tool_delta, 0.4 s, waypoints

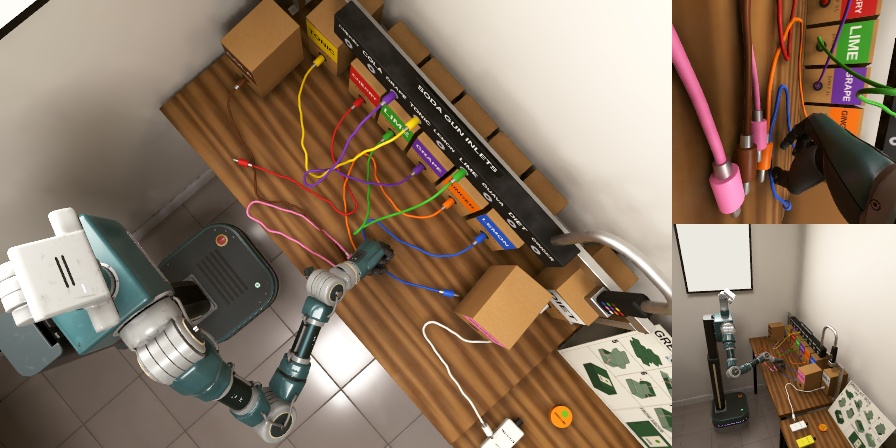R 141 1324 17, 69 70 -20, 29 -1 96, 18, tips 13 24 123, 15 69 125, 6 44 74, -10 40 66, -22 39 59. Base. Camera 1338, 1 100 9, 100 -1 0

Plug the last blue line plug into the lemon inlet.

R448495504500500500503t504498501i499501500m500500500r500500500l501500500 B501500500
